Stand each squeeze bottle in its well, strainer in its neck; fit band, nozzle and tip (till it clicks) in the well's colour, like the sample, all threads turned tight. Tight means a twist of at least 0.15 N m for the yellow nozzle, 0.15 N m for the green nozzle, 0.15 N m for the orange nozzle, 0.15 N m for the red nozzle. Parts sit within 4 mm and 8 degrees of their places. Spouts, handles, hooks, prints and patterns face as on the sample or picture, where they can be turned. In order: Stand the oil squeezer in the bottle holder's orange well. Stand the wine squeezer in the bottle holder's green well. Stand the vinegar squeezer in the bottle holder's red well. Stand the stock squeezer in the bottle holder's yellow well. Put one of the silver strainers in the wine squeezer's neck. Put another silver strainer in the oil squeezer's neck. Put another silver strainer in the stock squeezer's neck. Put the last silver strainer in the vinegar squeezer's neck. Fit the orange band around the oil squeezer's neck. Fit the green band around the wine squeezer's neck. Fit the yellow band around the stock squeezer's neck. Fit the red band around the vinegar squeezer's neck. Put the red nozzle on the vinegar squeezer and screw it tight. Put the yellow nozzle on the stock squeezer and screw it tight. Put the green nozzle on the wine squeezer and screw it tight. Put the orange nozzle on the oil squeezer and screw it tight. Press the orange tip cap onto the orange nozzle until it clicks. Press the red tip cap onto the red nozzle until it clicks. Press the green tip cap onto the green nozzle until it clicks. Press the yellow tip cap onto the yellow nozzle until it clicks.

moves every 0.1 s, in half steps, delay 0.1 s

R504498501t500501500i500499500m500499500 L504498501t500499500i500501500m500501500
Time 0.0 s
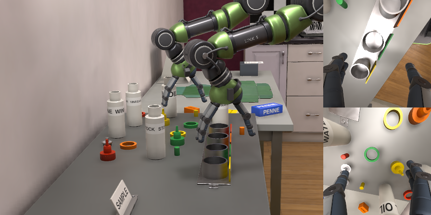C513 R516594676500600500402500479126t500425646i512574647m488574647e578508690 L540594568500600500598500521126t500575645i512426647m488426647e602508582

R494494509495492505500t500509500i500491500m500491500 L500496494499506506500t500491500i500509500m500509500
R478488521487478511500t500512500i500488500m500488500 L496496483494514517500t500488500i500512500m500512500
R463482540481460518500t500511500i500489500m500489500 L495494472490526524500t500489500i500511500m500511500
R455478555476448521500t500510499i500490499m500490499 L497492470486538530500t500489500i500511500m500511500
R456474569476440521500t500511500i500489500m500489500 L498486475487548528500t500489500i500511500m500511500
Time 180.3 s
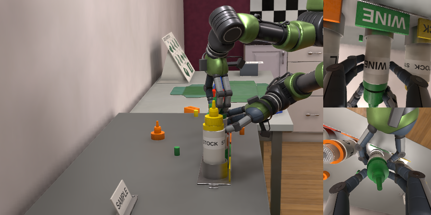C513 R534577578500600497529497404041t500471645i512530647m488529647e612529608 L536593577407537498503500400050t500533645i512466647m488466646e612531524

R502500499500386498500t500496500i500504500m500504500 L503500495500530500500
R500498498502366500500 L501498494500534500500
R500498498502360500500t500497500i500501500 L501498494500536500500
R499498498500358502500t500498500 L500498494500536500500
R499498498500358502500t500498500m500501500 L501500496500536502500
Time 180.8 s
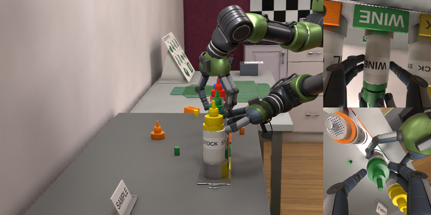C513 R534577577504600499587496451049t500467645i512533647m488533647e621531614 L536593576409538515483500401050t500533645i512466647m488466646e616532512

R499496498499364504500t500504500i500496500m500496500 L501500496500534502500
R500496500499398504500i500495500m500495500 L501498496500526502500
R500498500499436504500i500495500m500495500
R500498500500468502500t500505500i500495500m500495500 L502498499
R502500500500494500500i500495500m500499500 L502500500500500500500
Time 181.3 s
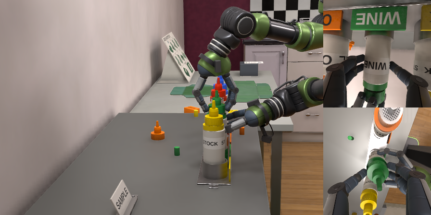C513 R534577577503600501598496521041t500470645i512529647m488529647e626532618 L536593576413537532466500406050t500533645i512466647m488466646e619532504

R501500502500538500500t500501500i500499500m500499500 L504500501500490500500
R503500503500584500500t500505499i500495499m500495499 L503498503500478500500
R503500503500618500500t500510498i500491498m500491498 L505498503500470500500
R501500502500634502500t500513496i500489497m500489497 L503498505502466500500
R501500502501640502500 L503498505500464500500
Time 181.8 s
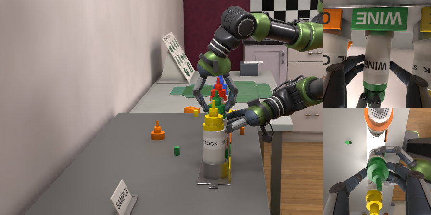C513 R534577577504600499598495482038t500472645i512528647m488527647e623531616 L536593576410537523476500403050t500533645i512466647m488466646e617532511

R501500502501642502500t500513496i500489497m500489497 L503498505500464500500
R501498502502644500500 L503498505500464500500
R501498502502638500500t500510498i500492498m500492498 L503498505500466500500
R501498502502606500500t500503499i500497499m500497499 L503498503500474500500
R502498500502560500500t500499500i500501500m500501500 L502498500500486500500
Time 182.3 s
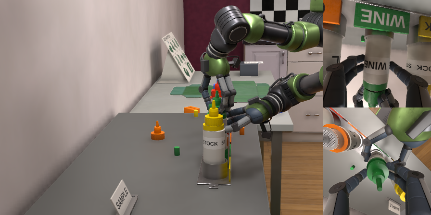C513 R534577577502600496544496410038t500472645i512528647m488527646e613529609 L536593577407537501499500400050t500533645i512466647m488466646e612531523

R502498500502488500500t500498500i500502500m500502500 L502498499500504500500
R502498499500428500500t500497500i500503500m500503500 L503500495500518500500
R502498499500386500500t500496500i500504500m500504500 L503500495500530500500
R501498496500366500500t500496500i500504500m500505500 L503498495502534500500
R500498498501360502500m500503500 L501498494500536500500
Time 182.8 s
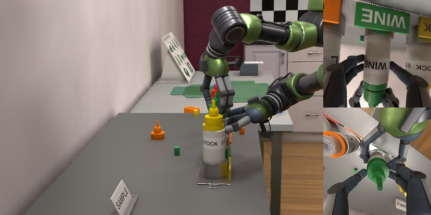C513 R534577577503600497562496422046t500468645i512532647m488531646e617530612 L536593577408538507493500400050t500533645i512466647m488466646e614532517

R499498498501358502500t500498500i500501500 L500498494500536500500
R498498500500358502500 L499500496500536500500
R499498498500364502500t500504500i500496500m500496500 L501500496500534500500
R498498500499396504500i500495500m500495500 L502498499500526502500
R500498500499436504500i500495500 L502498499
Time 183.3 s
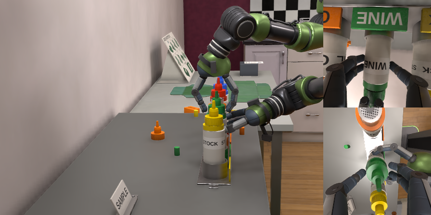C513 R534577577505600501600495504047t500468645i512532647m488532646e625532617 L536593576412538528470500405050t500533645i512466647m488466646e619532506

R500498500499470504500t500504500i500495500m500495500
R502498500500494502500t500504500i500499500m500499500 L502498499500500500500
R501500502500538500500t500501500m500501500 L502500500500490500500
R503500503500582500500t500503499i500495499m500497499 L504498501500478500500
R503500503500618500500t500508498i500491498m500492498 L503498503500470500500
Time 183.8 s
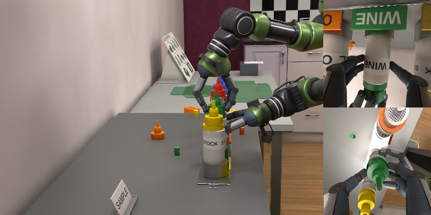C513 R534577577504600501599496515042t500471645i512530647m488530647e625532618 L536593576412538530468500405050t500533645i512466647m488466646e618532506

R501500502500636502500t500512496i500489497m500488497 L505498505502466500500
R500498502500642502500t500512497i500491498 L503500505500464500500
R501498502501644502500t500512497i500491498m500489498 L503500505500464500500
R502498500501642502500 L503498505500464500500
R502498500502636500500t500509498i500493499m500492499 L503498505500466500500
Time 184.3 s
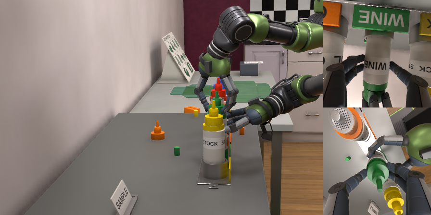C513 R534577577503600497573496432038t500472644i512527646m488528646e617530612 L536593577408537509490500401050t500533645i512466647m488466646e614532518

R502498500502604500500t500503500i500498500m500497500 L503498503500474500500
R501496502502560500500t500499500i500501500m500501500 L504498501500486500500
R500498500502490500500t500498500i500502500m500502500 L502498499500504500500
R500498500500428500500t500497500i500503500m500503500 L503498497500520500500
R500500498500386500500t500497500i500503500m500503500 L503498495500530500500
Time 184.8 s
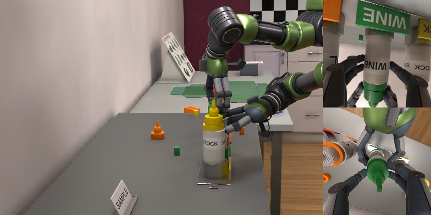C513 R534577578501600497534496406042t500470645i512530647m488530647e613529609 L536593577407537499501500400050t500533645i512466647m488466646e613531522

R500498498500366500500 L501498494500534500500
R500498498502360500500t500498500i500502500 L501498494500536500500
R500498498501358502500t500498500i500502500m500501500 L501500496500536500500
R500498498500358502500m500501500 L501500496500536502500
R500498498499364504500t500504501i500495500m500496500 L501500496500534502500
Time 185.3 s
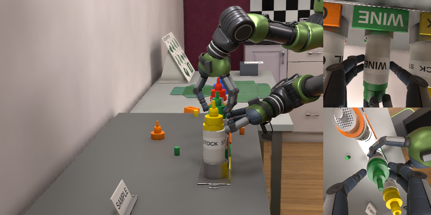C513 R534577577505600499595495468048t500467645i512533647m488533647e623531616 L536593576410538520479500402050t500533645i512466647m488466646e617532510

R498498500499398504500t500504501i500495500m500495500 L501498496500526502500
R500498500499436504500t500504500i500495500m500495500 Lm500511499
R500498500500468502500t500499500i500495500m500495500
Rt500502500i500498500m500499500
Rt500508498i500495499m500496499 L502500499500500500500
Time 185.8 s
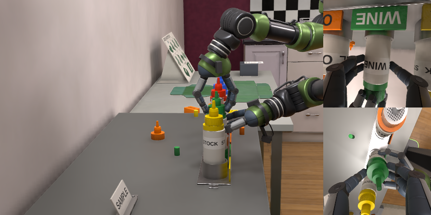C513 R534577577503600501597496523041t500470645i512528647m488528647e626532618 L535593576413537532465500406050t500533645i512466647m488466647e619532505

R502498500t500513497i500491498m500492498
Rt500513496i500489497m500490497
Rt500513497i500488497m500489498
R502498500500508500500 L502498499500498500500
R502498500500544500500i500488497 L504498501500490500500
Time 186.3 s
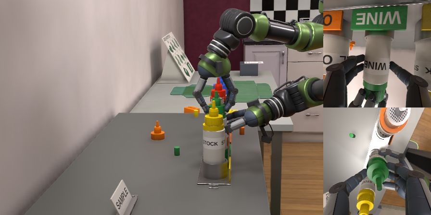C513 R534577577503600501597496524038t500473645i512528647m488527646e626532618 L536593576413537532466500406050t500533645i512466647m488466647e619532505

R503500503500584500500m500489497 L504498501500478500500i500512497
R503500503500618500500 L503500503500470500500
R501500502501634502500 L503500505500466500500
R501500502501640502500 L503498505500464500500
R501498502501642502500 L503498503500464500500
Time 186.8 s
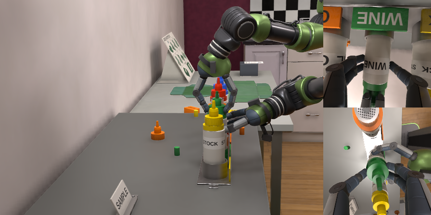C513 R534578577504600498593496464037t500472645i512527647m488527647e621531615 L536593577409537518480500402050t500533645i512466646m488466647e616532513

R501498502502644500500 L503498503502464500500
R501498502502638500500t500510498i500491498m500492498 L503498505502466500500
R501498502502606500500t500503499i500497499m500497499 L501498502500474498500
R502498500502558500500t500499500i500501500m500501500 L501498502500486498500
R502498500500488500500t500498500i500502500m500502500 L502498500500498500500
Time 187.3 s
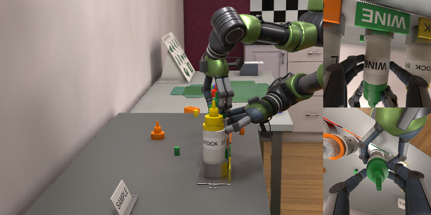C513 R534578577501600497537496407038t500472645i512528647m488527647e613529609 L536593577407537500501500400050t500533645i512466646m488466647e612531523

R502498500500428500500t500497500i500503500m500503500 L503500497500508500500
R502498500500386500500t500496500i500504500m500504500 L503500497500514500500
R500498498500366500500t500496500i500504500m500505500 L503498497500516500500
R500498498500360500500t500497500 L502498499500516500500
R499498498500358502500t500498500i500501500m500502500 L502498499500516500500
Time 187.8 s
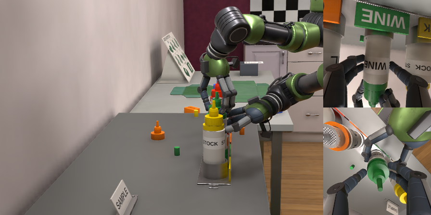C513 R534578577504600498576496435049t500467645i512533647m488533647e619531613 L536593577407537504496500400050t500533645i512466646m488466647e613532520

R500498498500358502500 L500498498500516500500
R500498498499364504500t500504500i500496500m500496500 L500498498500516500500
R500498500499398504500i500495500m500495500 L503498497500512500500
R500498500499436504500t500505500i500495500m500495500
R498498500499468504500t500505500i500495500m500495500
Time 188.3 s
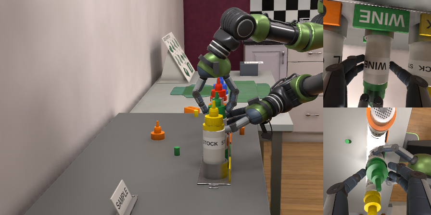C513 R534578577504600501599496515044t500469645i512530647m488530647e626532618 L536593577408538513486500401050t500533645i512466646m488466647e615532515

R500498500t500505500i500495500m500499500
Rt500501500i500499500
Rt500504499i500495499m500495499
Rt500509497i500491497m500490498
Rt500513496i500488497m500488497
R502500500500508500500t500515495i500486496m500487496
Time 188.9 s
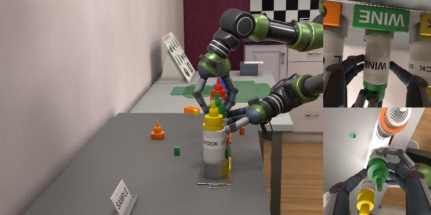C513 R534578577503600501597497525038t500473645i512528647m488528647e626532618 L536593577408538513486500401050t500533645i512466646m488466647e615532515

R502500500500538500500t500523491i500480494m500480494
R502500500500574500500t500524491i500479494m500479494 L502500499
R502498500500602500500t500525490i500478493m500478493
R501498502502618500500t500524491
R501498502502624500500
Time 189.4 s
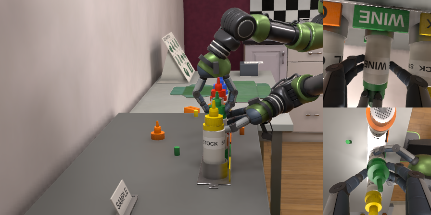C513 R534578577504600499599496488036t500474644i512527646m488528646e624531616 L536593577408538513486500401050t500533645i512466646m488466647e615532515

R502498500501620502500
R502498500501588502500
R500498500501552502500
hold
Lt500485497i500509499m500510498
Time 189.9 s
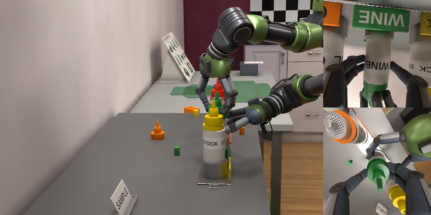C513 R534578577502600498574497433036t500474644i512527646m488528646e618531612 L536593576408538514485500401050t500534646i512468645m488467647e615532514

hold
R502498500
Rt500522492i500480494m500480494 Lt500489498i500507500m500508499
R502498500500498500500t500519494i500483495m500482495 Lt500497500i500503500m500503500
R502498500500494500500t500517495i500485496m500484496 Lt500501500i500499500m500499500
Rt500515495i500486496m500485496 Lt500502500i500498500m500498500
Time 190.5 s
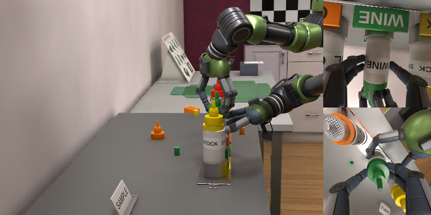C513 R534578578502600498573497432037t500474644i512527646m488528646e618531612 L536593576408538514485500401051t500534646i512467646m488466647e615532514

R502498500500494500500t500514496i500487497m500486497 Lt500503500i500497500m500497500
R502498499500484500500m500487497 Lt500505500i500496500m500497500
R502498499500474500500t500510498i500491498m500491498 Lt500508500i500491501m500492500
R502498499500474500500t500503499i500497499m500497499 Lm500494500
Rt500499500i500501500m500501500 Li500496501
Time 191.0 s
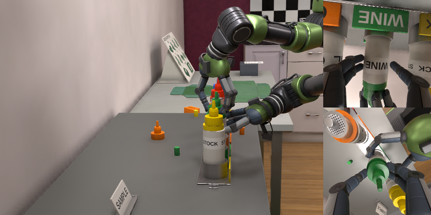C513 R534578577503600498580497440038t500473645i512527647m488528646e620531613 L536593576408538513486500401065t500541646i512459646m488460647e615532514

Rt500498500i500502500m500502500
Rt500497500i500503500m500503500 L506498501
R502498500500498500500t500497500i500504500m500504500 L521492499500504500500
R502496500t500493500i500506500m500506500 L542482498500508500500
R502476500 L568472501500516500500
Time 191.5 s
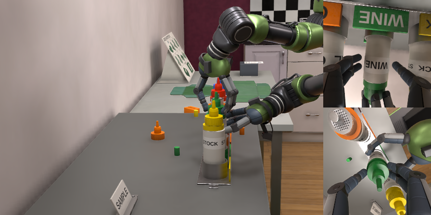C513 R534578578503600498583497444046t500469645i512532647m488532646e620531614 L537592577408538514485500401069t500544646i512457647m488457647e616532513

R502448499 L586466512500522500500
R502404499 L590464529500530502500
R502372500 L585468548500534502500
R495368511t500499501 L564476566500534500500
R485388527 L540486576502530500500
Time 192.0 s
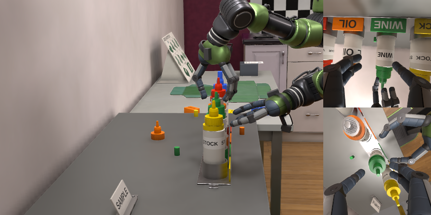C513 R534563578502600498583497444055t500464645i512535647m488536646e617530612 L552586582412537529469500405069t500544646i512457647m488457647e617532504

R468438552500504500500 L506500580500522500500
R452490576500508500500 L476514578500514500500
R436540599500510500500 L445526577500506500500
R427570616 L425534570500498500500
R423588623501506502500 L422534556
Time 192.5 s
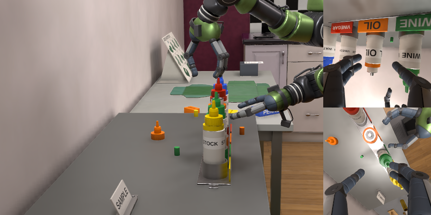C513 R525556590503600498581496441056t500463646i512535647m488536646e612529613 L550588597416537539457500409069t500544646i512457647m488457647e616532515

R420594626 L434528541500494500500
R420596626 L457518522
R419596624
R419596624
R419596624
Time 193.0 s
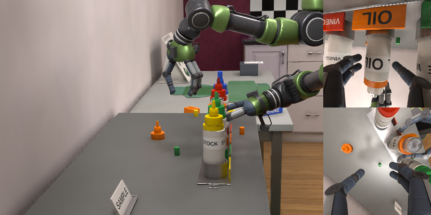C513 R509575614503600498580497440056t500463646i512535647m488536646e605528617 L540592603415537537460500408069t500544646i512457647m488457647e613531525

R421596622
R425594615503502503500
R441584592
R459570564
R478544536
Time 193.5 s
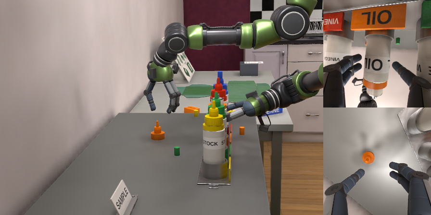C513 R494593636502600499579497439056t500463646i512535647m488536646e591523623 L539592604415537537460500408069t500544646i512457647m488457647e613531525

hold
R499506504
hold
hold
hold
